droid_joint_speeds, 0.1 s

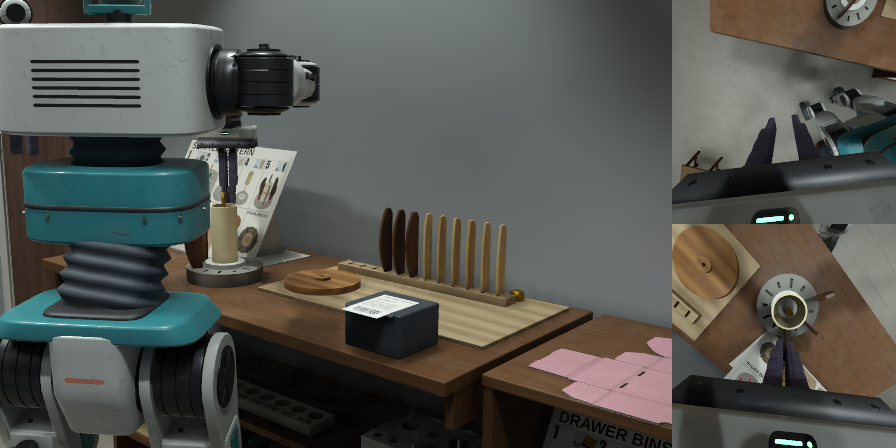R joints 88 3 -90 49 88 -89 -138, 584 -34 169, 0 0 -100, -7 100 0, 5. L joints 112 76 -86 132 111 -105 44, 300 299 308, 0 0 -100, -26 -97 0, 30. Torso joints 402. Base. Camera -1257 -539 482, 97 14 -19, 14 -99 0

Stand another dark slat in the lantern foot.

[-0.01, 0.00, 0.00, 0.00, -0.01, 0.01, -0.05, 1.00, 0.00, 0.00, 0.00, 0.00, 0.00, 0.00, 0.00, 0.77, 0.000, 0.000, 0.000, 0.00]
